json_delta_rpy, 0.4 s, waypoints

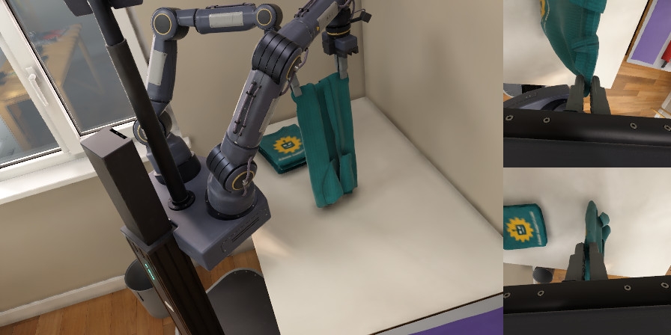R 480 -271 452, 0 0 -100, -32 -95 0, 6. L 337 -215 451, -14 -42 -90, -29 -85 44, 8. Base. Camera -436 -996 1048, 46 65 -60, 70 -68 -20

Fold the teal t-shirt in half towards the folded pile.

{"right": {"position": {"x": 10.8, "y": 29.9, "z": -28.9}, "rotation": {"roll": 0.0, "pitch": -0.2, "yaw": 0.0}, "grip": 0.04}, "left": {"position": {"x": 9.3, "y": 28.7, "z": -29.1}, "rotation": {"roll": 2.3, "pitch": -0.9, "yaw": 0.0}}}
